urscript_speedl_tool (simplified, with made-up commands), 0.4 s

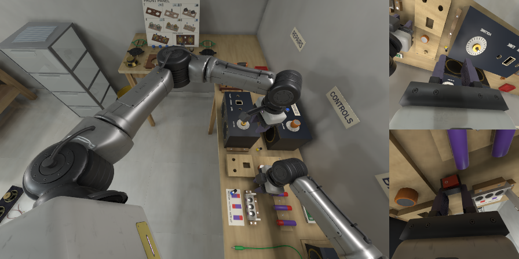R 270 624 96, -19 98 -12, -10 -14 -99, 28. L 240 443 283, -2 100 -3, -19 2 98, 35. Base. Camera 653, 0 86 51, 100 0 0

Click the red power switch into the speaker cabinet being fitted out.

right: speedl(in_tool([-0.122, -0.058, -0.102, 0.37, 0.25, -0.61]), a=5)
right: rq_move(255)
left: speedl(in_tool([0.127, 0.020, -0.051, 0.44, 0.59, -1.31]), a=5)
left: rq_move(134)
set_base([0.000, 0.000, 0.000])
